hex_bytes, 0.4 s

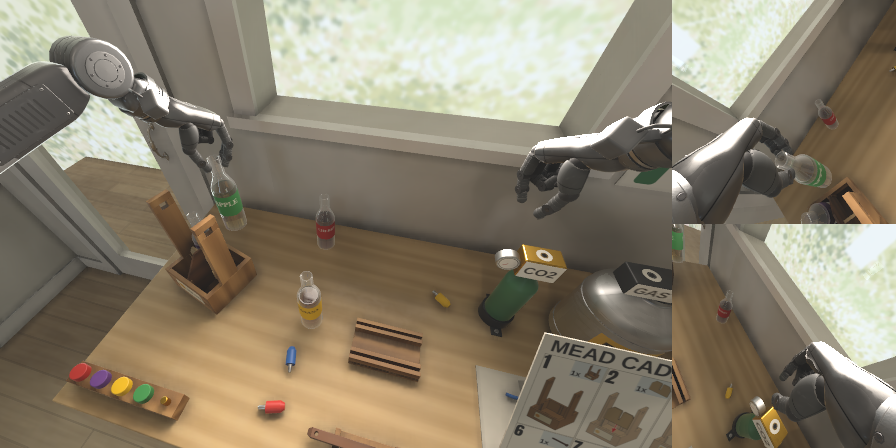R 304 294 328, 0 100 0, -26 0 97, 11, tips 15 29 124, 15 65 126, 6 44 74, -10 40 66, -22 39 60. L -240 321 476, -1 100 0, -64 0 -77, 17, tips 14 -31 123, 24 -63 125, 6 -63 125, -10 -43 56, -22 -42 51. Base. Head -5 46. Camera 655, 0 72 69, 100 0 0

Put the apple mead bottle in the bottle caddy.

80C7FD7FB800800800E438008008008008008008008008008008008008008008007CCC828107FE80D7AEFB6800800800800800800800800800800800800800800800800800800800800
